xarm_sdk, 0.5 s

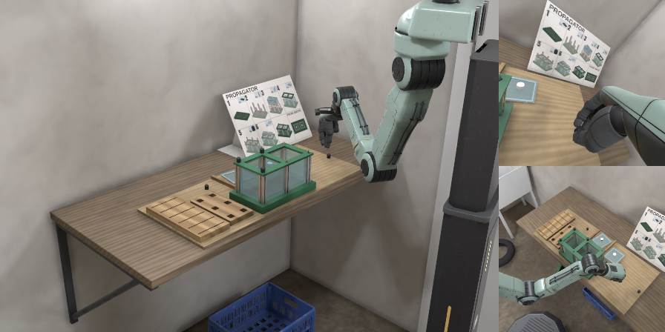R 515 -437 1005, 1 -2 -100, 64 -77 2, 6, tips 20 44 149, 30 69 150, 8 70 150, -13 51 68. Base. Camera -345 1640 1913, 46 -79 -41, -86 -50 0
arm.set_servo_cartesian([514.8, -437.4, 1004.9, 179.0, 0.4, 40.0])
arm.set_gripper_position(45)
arm.move_thumb(20.1, 44.2, 148.6)
arm.move_index(30.4, 69.0, 149.9)
arm.move_middle(8.5, 69.9, 150.2)
arm.move_ring(-13.4, 51.2, 67.8)
base.move(0.0, 0.0, 0.0)

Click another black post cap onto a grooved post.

arm.set_servo_cartesian([516.8, -326.7, 1061.0, 179.8, 0.1, 43.3])
arm.set_gripper_position(0)
arm.move_thumb(21.0, 54.6, 145.6)
arm.move_index(29.4, 64.2, 148.3)
arm.move_middle(8.1, 63.8, 147.8)
arm.move_ring(-13.4, 50.9, 67.8)
